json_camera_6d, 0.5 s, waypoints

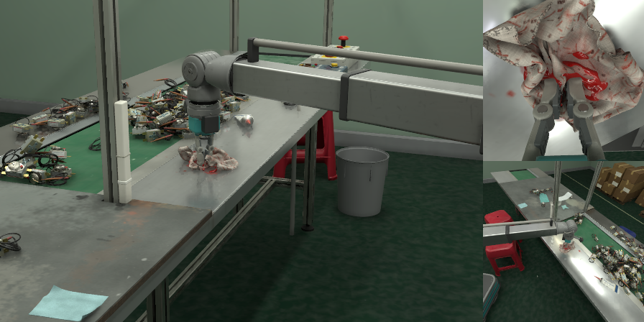R -78 -1 1479, 0 95 30, 90 -13 42, 4. Camera 1217, 1 -95 -31
{"arm": {"position": [-0.078, -0.001, 1.479], "rotation": [-0.435, -0.275, 0.857, 0.900, -0.129, 0.416], "gripper": 0.004}}

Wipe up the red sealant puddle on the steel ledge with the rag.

{"arm": {"position": [-0.057, 0.003, 1.467], "rotation": [-0.435, -0.277, 0.857, 0.900, -0.131, 0.415], "gripper": 0.005}}
